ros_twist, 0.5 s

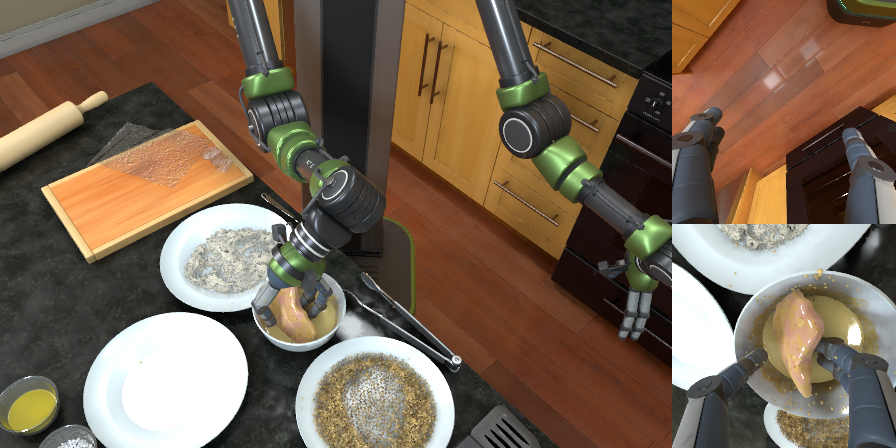R 655 -54 977, 12 -17 -98, -55 81 -21, 48, tips 0 -27 145, 12 32 146, -12 44 147. L 442 594 775, 0 0 -100, -100 0 0, 126, tips 0 75 145, 12 -74 147, -12 -74 147. Camera 1198 56 1809, -66 -4 -75, -7 100 1

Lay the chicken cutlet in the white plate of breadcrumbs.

right_twist: {linear: {x: -0.004, y: 0.001, z: -0.005}, angular: {x: 0.06, y: 0.05, z: 0.00}}
right_gripper: {position: 0.020}
right_thumb: {thumb_x: 0.000, thumb_y: 0.024, thumb_z: 0.002}
right_index: {index_x: 0.000, index_y: -0.032, index_z: 0.001}
right_middle: {middle_x: 0.000, middle_y: -0.037, middle_z: 0.000}
left_twist: {linear: {x: 0.000, y: 0.000, z: 0.000}, angular: {x: 0.00, y: 0.00, z: 0.00}}
left_gripper: {position: 0.126}
left_thumb: {thumb_x: 0.000, thumb_y: 0.000, thumb_z: 0.000}
left_index: {index_x: 0.000, index_y: 0.000, index_z: 0.000}
left_middle: {middle_x: 0.000, middle_y: 0.000, middle_z: 0.000}
